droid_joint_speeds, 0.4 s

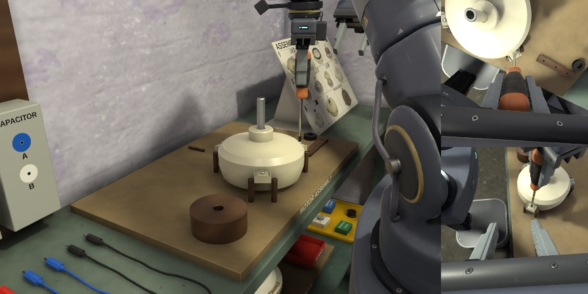R joints 72 9 37 97 15 89 -127, 330 -341 277, 1 70 -71, 100 0 1, 46. L joints -53 57 2 63 -14 77 82, 387 -209 231, 0 0 -100, 38 -92 0, 29. Torso joints 543. Base. Camera 60 577 405, 53 -77 -37, -83 -56 -3

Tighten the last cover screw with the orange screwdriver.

[0.00, 0.00, 0.00, 0.00, 0.00, 0.00, 0.00, 0.58, 0.20, 0.04, 0.42, -0.02, -0.34, 0.06, -1.90, 1.00, 0.000, 0.000, 0.000, 0.000]
